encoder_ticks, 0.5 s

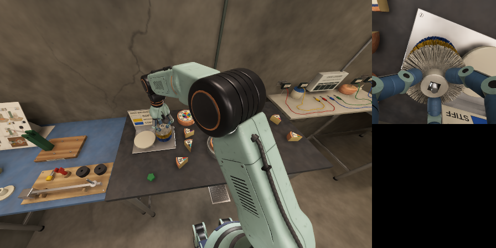R joints -27 32 76 -4 66 -51, 511 258 131, 0 0 -100, 18 98 0, 33, tips 0 -24 146, 21 12 146, -22 13 146. Torso joints 279. Base. Camera 51 198 628, 67 -10 -73, -15 -99 0
1743,2412,2910,2005,2793,1463,33,0,-24,146,21,12,146,-22,13,146,279,0,0,2048

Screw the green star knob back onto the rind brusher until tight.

1742,2410,2907,2004,2798,1463,53,0,-35,146,30,17,146,-30,17,146,279,0,0,2048
